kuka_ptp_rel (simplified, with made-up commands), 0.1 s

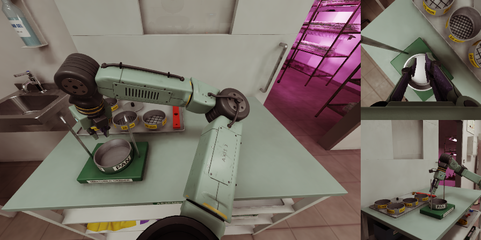R joints 31 104 -61 121 102 -89 -133, 577 269 159, 23 31 -92, 76 -65 -3, 20. Torso joints 610. Base. Head -3 40. Camera 241 -4 489, 76 -4 -64, -5 -100 0

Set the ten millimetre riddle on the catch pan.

PTP_REL {A1 -1.38, A2 0.30, A3 -2.07, A4 -3.48, A5 -1.21, A6 0.42, A7 -0.70}
GRIP(32.1)
